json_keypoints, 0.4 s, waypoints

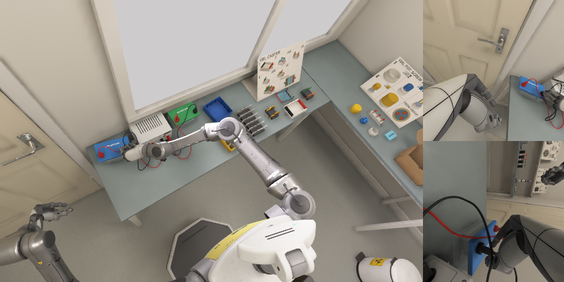R 744 148 887, 83 4 -56, -11 99 -9, 10, tips 15 32 134, 17 70 135, 7 46 78, -11 44 71. L 565 461 1020, -2 -71 -70, -84 -37 40, 10, tips 15 -32 134, 16 -69 136, 7 -48 80, -11 -43 72. Base. Camera 238 218 2029, 25 -37 -89, -54 -82 18
{"right": {"points": [644.9, 143.3, 954.2, 745.8, 133.5, 888.2, 742.3, 163.5, 885.4], "thumb": [15.4, 31.6, 134.1], "index": [16.5, 69.7, 135.1], "middle": [7.0, 46.4, 78.1], "ring": [-10.6, 43.6, 71.2]}, "left": {"points": [567.6, 546.8, 1104.6, 552.8, 455.6, 1026.6, 577.9, 466.8, 1014.4], "thumb": [15.5, -32.1, 134.3], "index": [16.5, -69.2, 135.6], "middle": [7.1, -47.5, 80.2], "ring": [-10.7, -43.1, 71.8]}, "base": [0.0, 0.0, 0.000]}

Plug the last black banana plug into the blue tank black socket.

{"right": {"points": [618.8, 142.2, 971.7, 719.7, 132.6, 905.7, 716.3, 162.2, 903.0], "thumb": [14.9, 31.1, 134.2], "index": [15.9, 69.9, 135.2], "middle": [7.0, 47.4, 80.1], "ring": [-10.6, 43.6, 71.3]}, "left": {"points": [567.3, 546.8, 1104.4, 552.5, 455.5, 1026.5, 577.7, 466.8, 1014.3], "thumb": [15.1, -31.8, 134.3], "index": [16.3, -69.5, 135.6], "middle": [7.0, -47.6, 79.8], "ring": [-10.8, -43.6, 71.1]}, "base": [0.1, 0.0, 0.000]}
